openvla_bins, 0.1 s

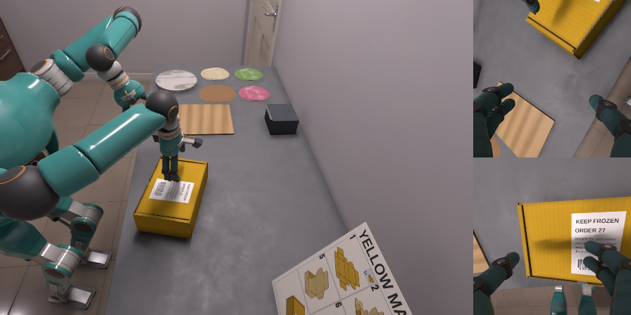R -172 15 834, -2 55 83, -13 82 -55, 86, tips 0 -52 145, 12 51 147, -12 50 147. L -275 -116 923, 43 67 60, -82 57 -5, 100, tips 0 59 146, 12 -58 146, -12 -58 147. Base. Camera 1537, 8 -72 -69

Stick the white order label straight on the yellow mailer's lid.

124 128 130 128 128 128 174 128 128 128 128 128 128 128 128 128 128 128 128 128 128 128 202 128 128 128 128 128 128 128 128 128 128 128 128
